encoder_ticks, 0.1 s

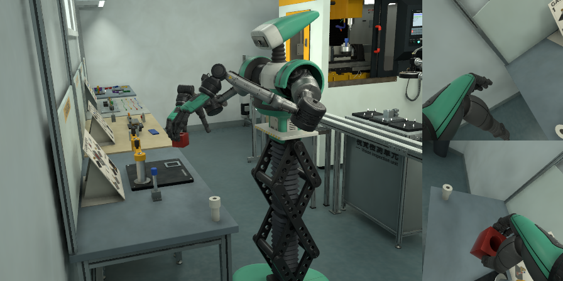R joints 45 37 -42 113 58 -78 5, 457 -66 273, 0 -1 -100, 66 75 0, 51, tips 15 14 124, 21 80 125, 4 80 125, -12 80 122, -27 76 109. L joints 55 64 -32 105 62 -86 28, 512 338 392, -1 1 -100, -100 -1 1, 96, tips 15 12 123, 21 -106 124, 4 -106 125, -13 -107 122, -28 -104 102. Torso joints 426. Base. Camera 852 1622 717, -29 -92 -26, -95 31 -5
2555,2474,1566,3334,2704,1156,2101,51,15,14,124,21,80,125,4,80,125,-12,80,122,-27,76,109,2674,2776,1681,3243,2758,1072,2361,96,15,12,123,21,-106,124,4,-106,125,-13,-107,122,-28,-104,102,426,0,0,2048

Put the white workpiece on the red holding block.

2558,2471,1564,3335,2702,1152,2104,36,17,51,113,20,59,121,4,69,123,-13,75,121,-27,76,109,2671,2779,1683,3242,2761,1075,2359,96,15,12,123,21,-106,124,4,-106,125,-13,-107,122,-28,-104,102,426,-7,-46,2028
